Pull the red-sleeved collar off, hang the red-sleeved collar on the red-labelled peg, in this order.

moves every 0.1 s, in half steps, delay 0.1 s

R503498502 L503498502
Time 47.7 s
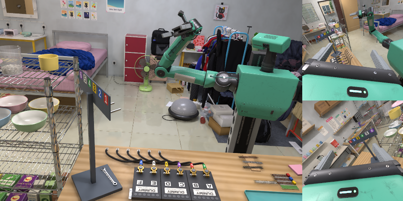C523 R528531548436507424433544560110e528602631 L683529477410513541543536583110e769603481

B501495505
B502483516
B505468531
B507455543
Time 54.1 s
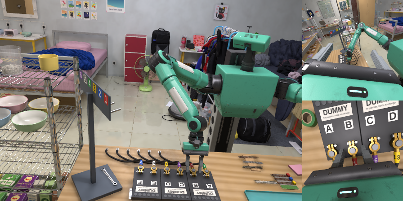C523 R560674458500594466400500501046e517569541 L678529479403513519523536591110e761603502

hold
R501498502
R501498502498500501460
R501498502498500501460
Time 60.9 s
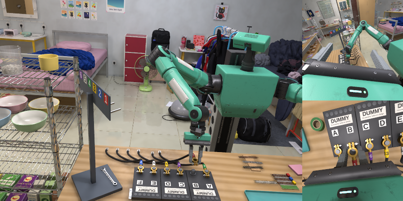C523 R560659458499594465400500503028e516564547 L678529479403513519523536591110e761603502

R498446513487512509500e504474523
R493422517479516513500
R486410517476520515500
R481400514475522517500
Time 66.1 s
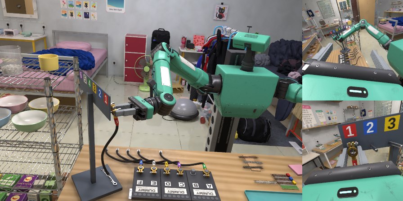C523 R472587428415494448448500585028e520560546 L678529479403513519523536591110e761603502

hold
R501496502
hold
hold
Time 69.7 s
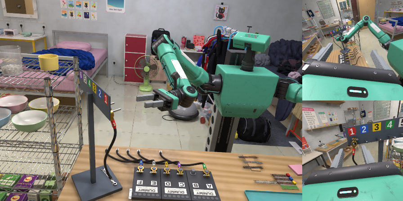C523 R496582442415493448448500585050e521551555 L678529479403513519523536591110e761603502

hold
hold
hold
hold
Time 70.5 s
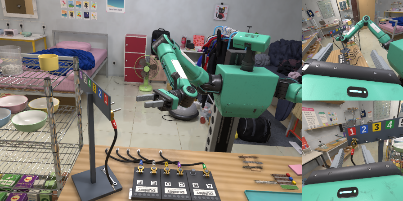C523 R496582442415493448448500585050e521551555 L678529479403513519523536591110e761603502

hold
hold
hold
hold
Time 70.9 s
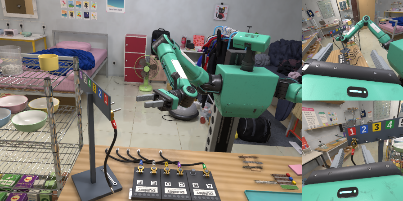C523 R496582442415493448448500585050e521551555 L678529479403513519523536591110e761603502

hold
hold
hold
hold
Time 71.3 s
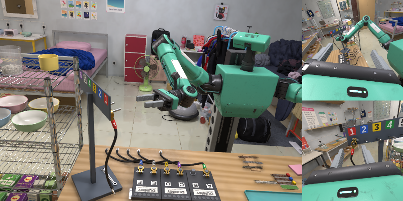C523 R496582442415493448448500585050e521551555 L678529479403513519523536591110e761603502

hold
hold
hold
hold
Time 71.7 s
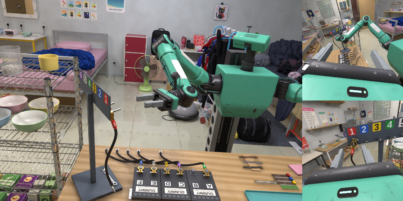C523 R496582442415493448448500585050e521551555 L678529479403513519523536591110e761603502

hold
hold
hold
hold
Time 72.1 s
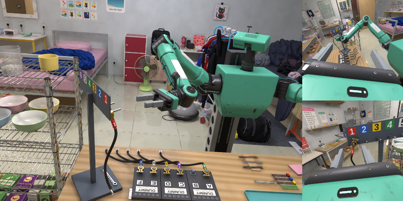C523 R496582442415493448448500585050e521551555 L678529479403513519523536591110e761603502

hold
hold
hold
hold
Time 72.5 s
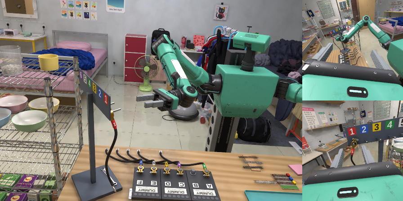C523 R496582442415493448448500585050e521551555 L678529479403513519523536591110e761603502

hold
hold
hold
hold
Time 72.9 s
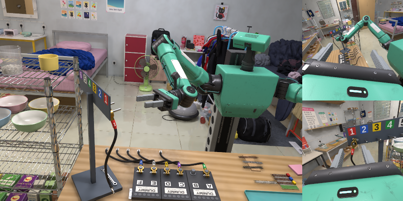C523 R496582442415493448448500585050e521551555 L678529479403513519523536591110e761603502

done
